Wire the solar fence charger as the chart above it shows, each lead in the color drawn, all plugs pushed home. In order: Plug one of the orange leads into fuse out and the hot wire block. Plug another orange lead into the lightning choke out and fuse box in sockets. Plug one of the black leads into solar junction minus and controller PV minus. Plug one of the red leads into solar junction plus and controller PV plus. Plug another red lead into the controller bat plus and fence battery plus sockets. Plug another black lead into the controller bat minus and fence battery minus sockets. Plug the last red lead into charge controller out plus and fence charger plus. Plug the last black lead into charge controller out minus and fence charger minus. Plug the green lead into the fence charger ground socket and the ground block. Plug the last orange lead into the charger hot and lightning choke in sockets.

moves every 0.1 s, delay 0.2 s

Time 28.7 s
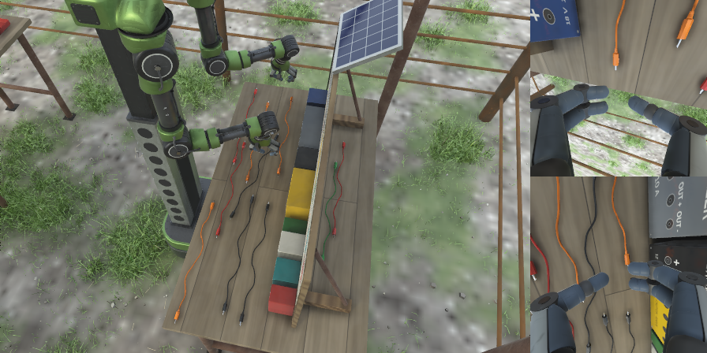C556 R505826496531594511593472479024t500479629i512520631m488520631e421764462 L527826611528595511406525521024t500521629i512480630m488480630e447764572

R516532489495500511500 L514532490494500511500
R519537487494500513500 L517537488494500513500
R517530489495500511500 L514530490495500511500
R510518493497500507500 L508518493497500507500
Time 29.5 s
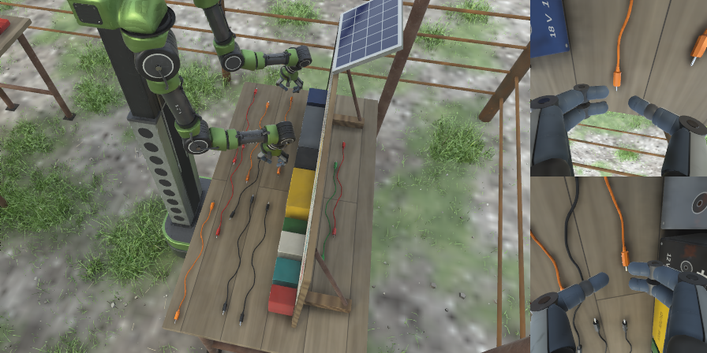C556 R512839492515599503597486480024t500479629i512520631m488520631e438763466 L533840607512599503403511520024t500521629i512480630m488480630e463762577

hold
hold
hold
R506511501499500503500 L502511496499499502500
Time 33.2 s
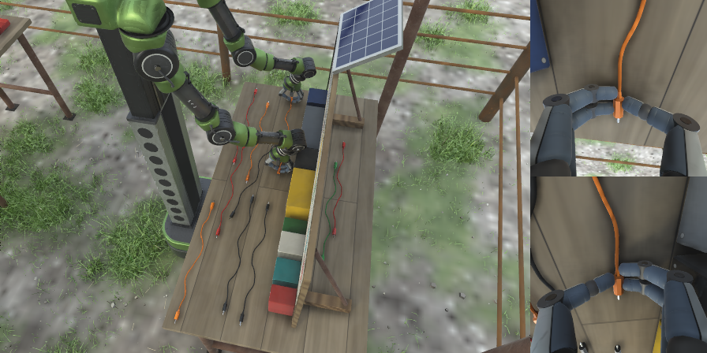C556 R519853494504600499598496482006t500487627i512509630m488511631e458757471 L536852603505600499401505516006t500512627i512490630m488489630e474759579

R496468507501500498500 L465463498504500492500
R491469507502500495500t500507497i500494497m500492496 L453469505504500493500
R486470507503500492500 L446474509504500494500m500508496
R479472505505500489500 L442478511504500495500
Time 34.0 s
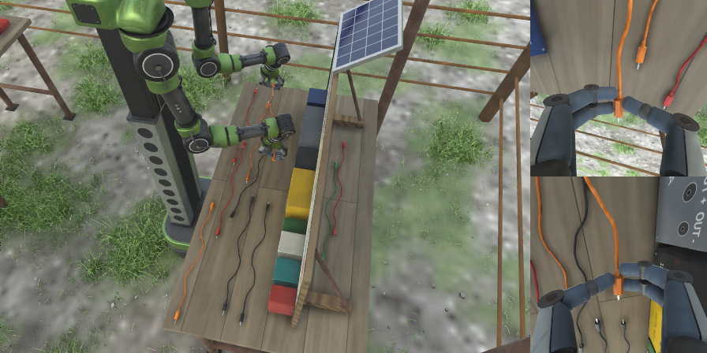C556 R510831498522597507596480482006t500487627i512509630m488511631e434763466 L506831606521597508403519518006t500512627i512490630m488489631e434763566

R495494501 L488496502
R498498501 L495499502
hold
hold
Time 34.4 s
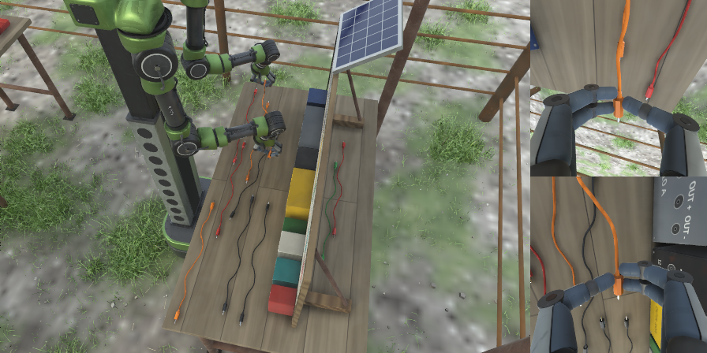C556 R508829498525596508595477481006t500487627i512509630m488511631e429764464 L501829607521597510404519518006t500512627i512490630m488489631e428762564

hold
hold
hold
R498500494499493497500 L500499488500504500500
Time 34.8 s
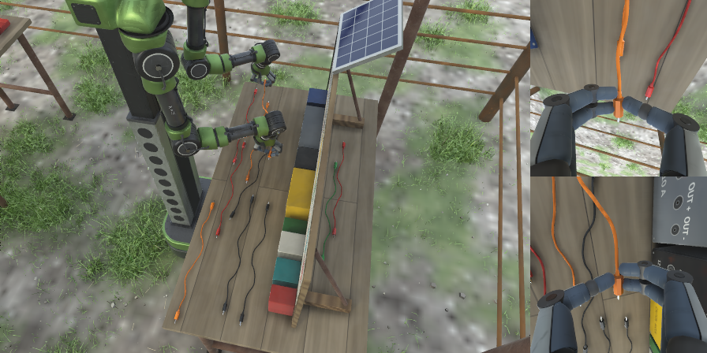C556 R508829498525596508595477481006t500487627i512509630m488511631e429764464 L501829607521597510404519518006t500512627i512490630m488489631e428762564

R496500488498485495500 L501499476499508500500
R495500483497480494500 L501499468499511500500
R494499482497479494500 L500500466499512499500
R494499482497479494500 L500500465499512499500
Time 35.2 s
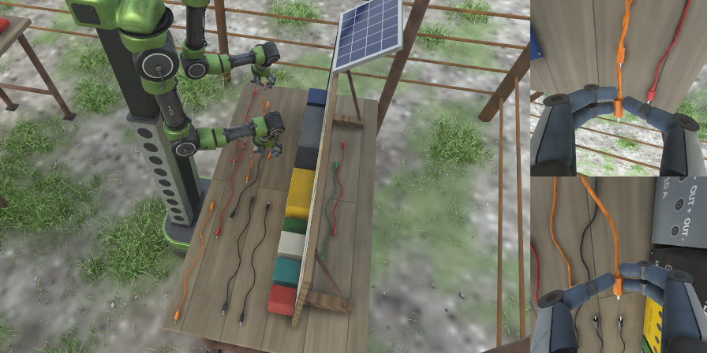C556 R507829494529595511596471498006t500487627i512509630m488511631e426764463 L502829599522597508406519527006t500512627i512490630m488489631e425762564

R494500482497479494500 L501500465499512499500
R495500482497478493500 L502500466499513500500
R495500482496478494500 L502500466499513500500
R495500482496479497500 L502499466499513500500
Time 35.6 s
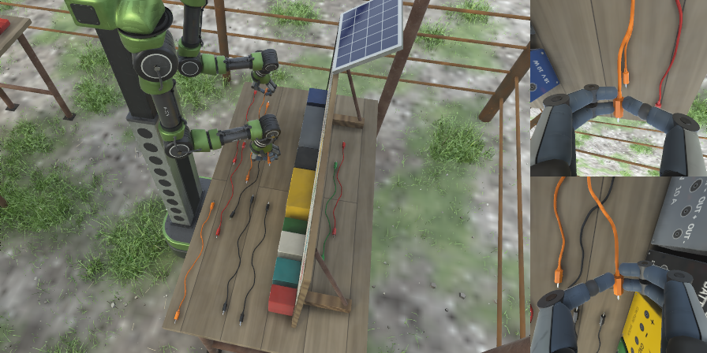C556 R506829488532593517590464524006t500487627i512509630m488511631e421764462 L503829587523597504411520541006t500512627i512490630m488489631e421761568

R496500483495479500500 L502499466499512500500
R496499483495479502500 L502499466498512500500
R496499483494478503500 L502500466498512500500
R496499483494478503500 L502500466498513500500
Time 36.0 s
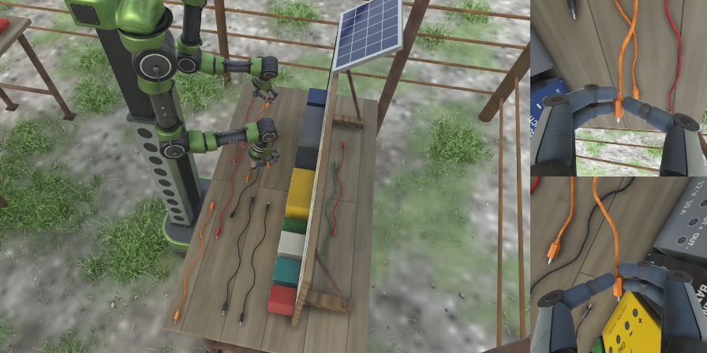C556 R505829483529594519582465545006t500487627i512508630m488511631e419764461 L504829576523597500417520552006t500512627i512490630m488489631e421761573

R496500483494479503500 L502500466499513499500
R496500483494479503500 L502499466499512499500
R496500482494479503500 L501499466499512500500
R496499482495478502500 L501500466499512500500
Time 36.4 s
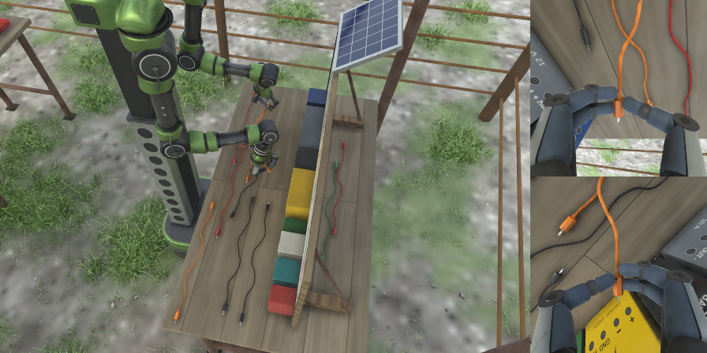C556 R504829477521596520568472567005t500487627i512508630m488511631e420764462 L506829564524597496426521564006t500512627i512490630m488489631e423761577

R496499482496478501500 L501500466499513500500
R496499483496478501500 L502500466498513500500
R495500483496478501500 L502499466498512500500
R495500483496478501500 L502499466499512500500
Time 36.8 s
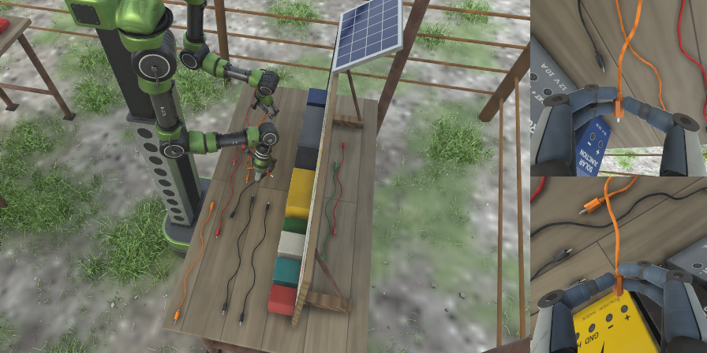C556 R503829470513597519548477585005t500487627i512508630m488511631e419764462 L507829552523597492436521574006t500512627i512490630m488489631e427762579

R496500483496478500500 L502499466499512500500
R496499483496478500500 L502499466499513500500
R496499483497477500500 L502500467499513500500
R495499482497478501500 L502499467499512500500
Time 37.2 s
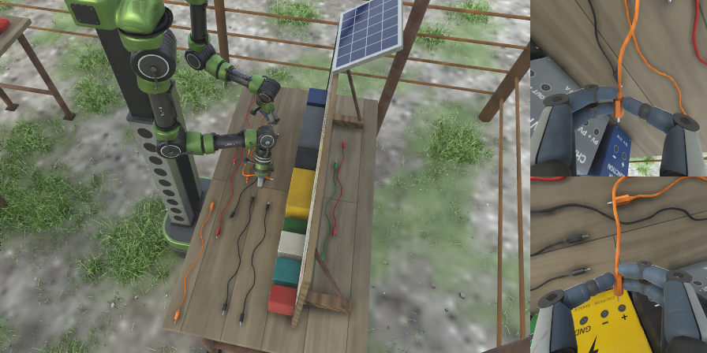C556 R501829464507598517520482596005t500487627i512508630m488511631e416763461 L508829538521597487450522583006t500512627i512490630m488489631e433763579

R495499482496478501500 L502499466498512500500
R496499483496478500500 L502499466498512500500
R496500483496478500500 L502500466499513500500
R495500483496478501500 L501500467499513500500
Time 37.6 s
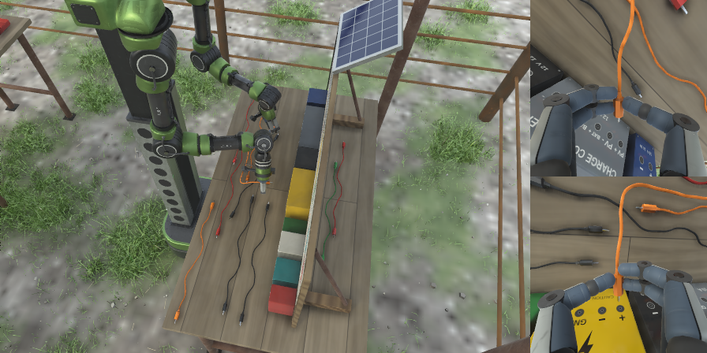C556 R500829458502599515497485599005t500487627i512508630m488511631e413763462 L509829528519597483461523589006t500512627i512490630m488489631e439764576

R495500484496478501500 L502499467499512500500
R496499486497481500500 L501499472499510500500
R497499490498486500500 L501499478499508500500
R498499494499491500500 L500499487
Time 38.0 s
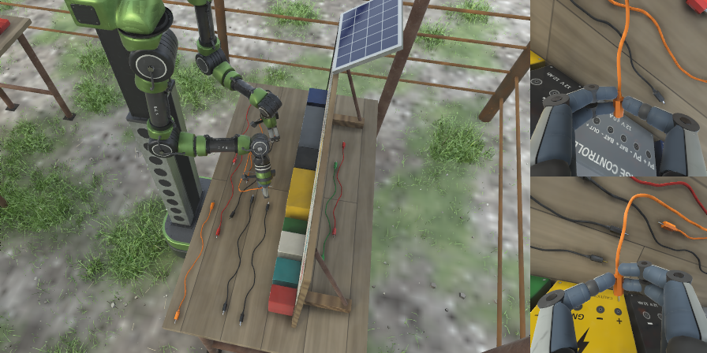C556 R499829452497599511472489595005t500487627i512508630m488511631e410763462 L511829516516597480474524594006t500512627i512490630m488489631e445764571

R498499497 L500500494499503500500
L499500498
hold
L499499500
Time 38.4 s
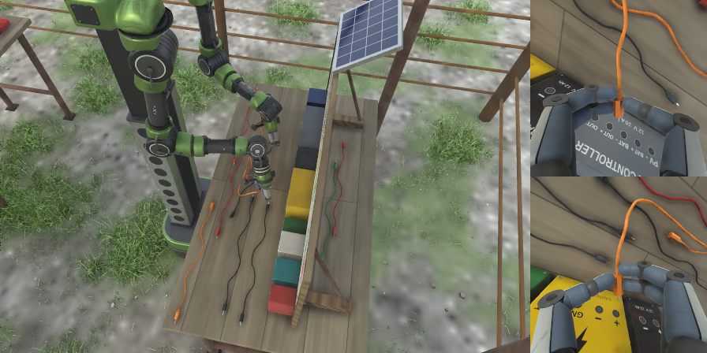C556 R499829450496599510464490593005t500487627i512508630m488511631e409762463 L511829513515596478479524595006t500512627i512490630m488489631e446764570

hold
hold
hold
R499500501
R499500502 L499499502
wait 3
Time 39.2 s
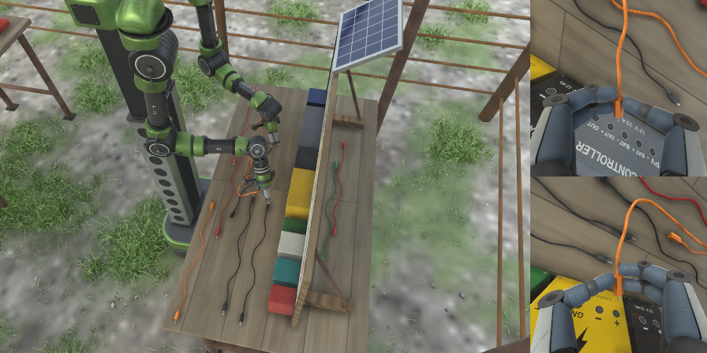C556 R499829450496599510464490593005t500487627i512508630m488511631e409762463 L511829513515596478479525595006t500512627i512490630m488489631e446764570

hold
B496493495
B490482485
B483470475
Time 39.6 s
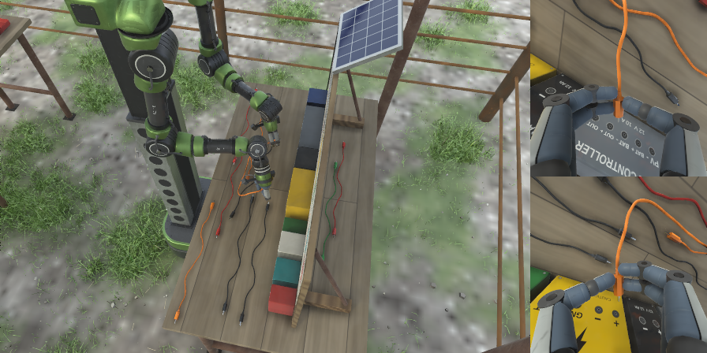C556 R497829449496599509465490593005t500487627i512508630m488511631e408762462 L510830511515596478480525595006t500512627i512490630m488489631e446764569

L495498495501500499500 B477460467
B472452461
B469448458
B469448458
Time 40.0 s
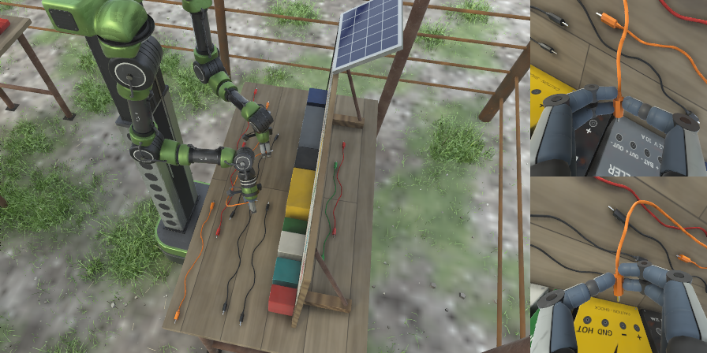C556 R475829424497599510475490596005t500487627i512508630m488511631e389762449 L494829485513596477490524596006t500512627i512490630m488489631e438764552

B471452460
B475458464
B481467472
B488478481
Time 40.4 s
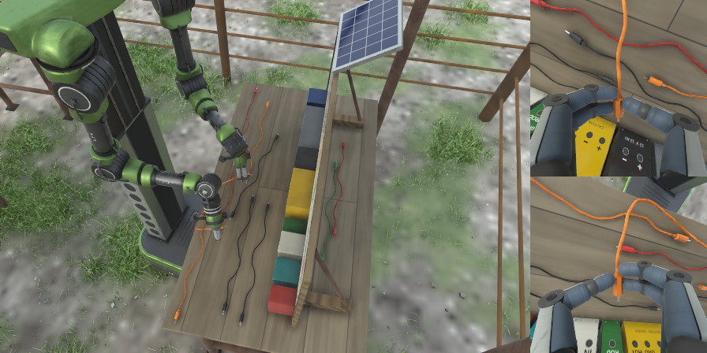C556 R450829403499599511485489598005t500487627i512508630m488511631e365762435 L475829461511597476500524597006t500512627i512490630m488489631e425764531

B495490491
B503493494
B513487489
B522477480
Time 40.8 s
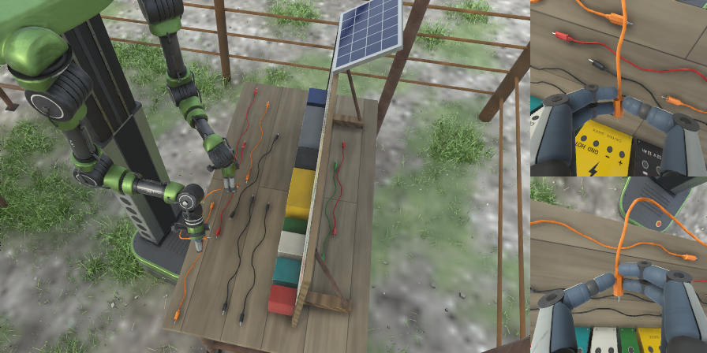C556 R441829396499599510489490599005t500487627i512508630m488511631e358762430 L469829453510596475503524597006t500512627i512490630m488489631e421764525

R500502494 L500501494 B530468472
B536460466
B540455462
B542453460
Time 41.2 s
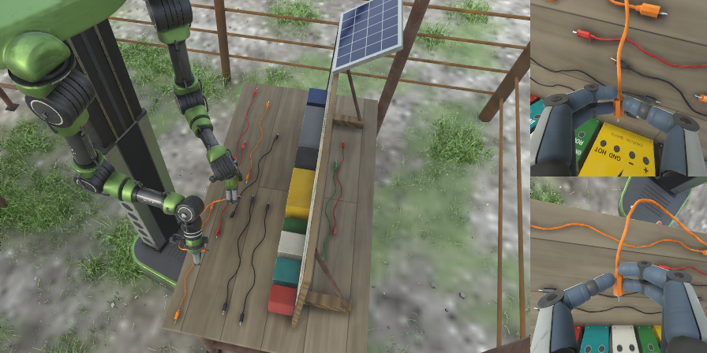C556 R440829375500600510496490599005t500487627i512508630m488511631e359762416 L472829431508596474511525596006t500512627i512490630m488489631e430764504

B541455461
B537459465
B531466470
B524474476
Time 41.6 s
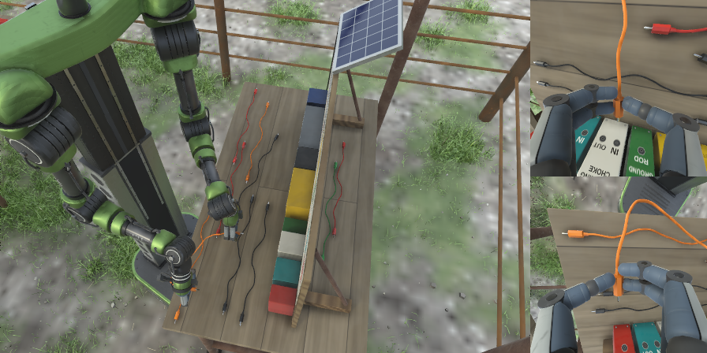C556 R434830342501599511508489599005t500487627i512508630m488511631e358762393 L472830393505597474522524595006t500512627i512490630m488489631e438764474

B516483484
B507492493
hold
hold
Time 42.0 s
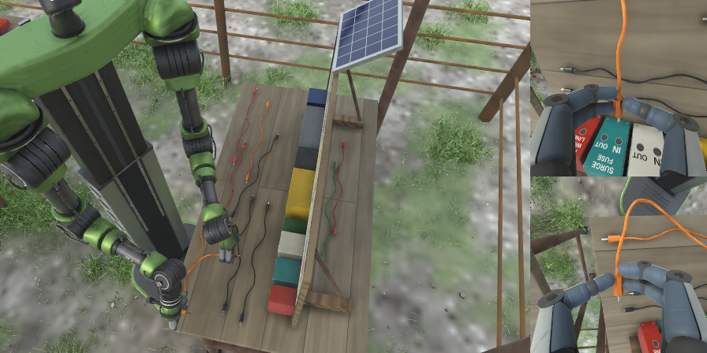C556 R430830329501599511513489599005t500487627i512508630m488511631e356762384 L470829379503597474527524593006t500512627i512490630m488489631e441764461

hold
hold
hold
hold
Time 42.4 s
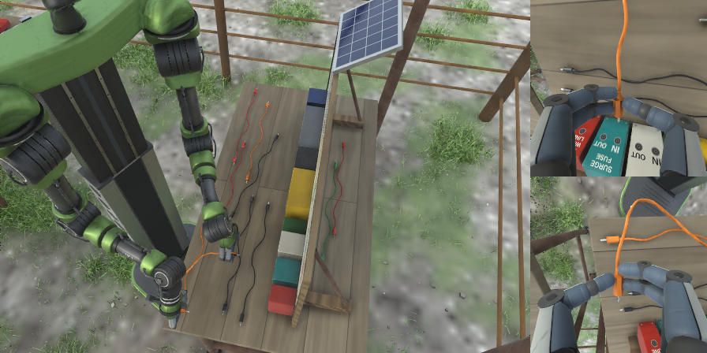C556 R430829331501599510513490599005t500487627i512508630m488511631e357762384 L471829380503596474527525593006t500512627i512490630m488489631e441764461

hold
hold
hold
hold
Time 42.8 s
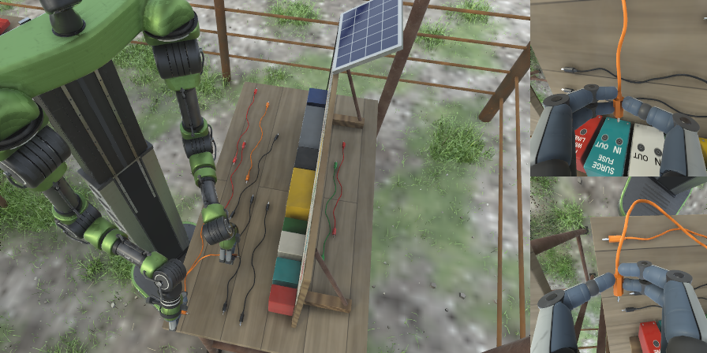C556 R430829330501599510513490599005t500487627i512508630m488511631e357762384 L471829379503596474527524593006t500512627i512490630m488489631e441764460

hold
hold
hold
R502501488500506500500 L515500488503500501500
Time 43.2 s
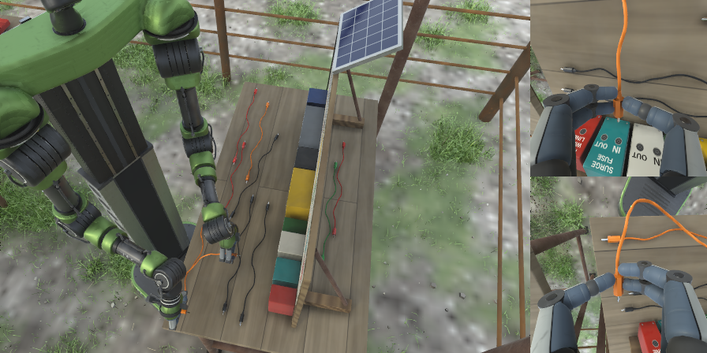C556 R430829330501599510513490599005t500487627i512508630m488511631e357762384 L471829380503596474527524593006t500512627i512490630m488489631e441764460

R505502476500512500500 L530501476507500502500
R508504466500516500500 L543502466510500503500
R509505463500517500500 L545503464510500503500
R509505463499517500500 L543506467509500503500
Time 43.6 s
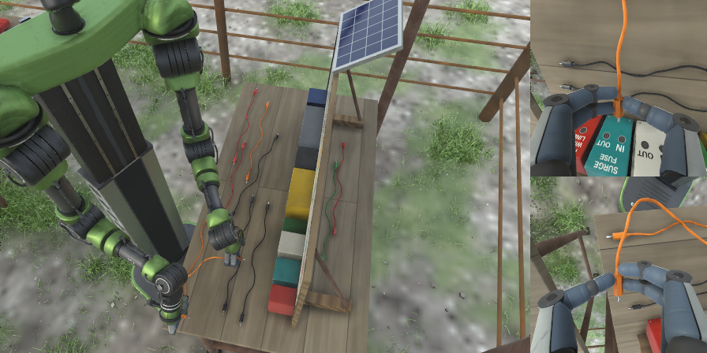C556 R432830324503599510524489597005t500487627i512508630m488511631e362763382 L479830373501598480526519595006t500512627i512490630m488489631e445763448

R508504464499518500500 L537509473508500502500
R507503465499518500500 L527514483
R507502466499517500500 L518517491
R506502471499514500500 L511517497
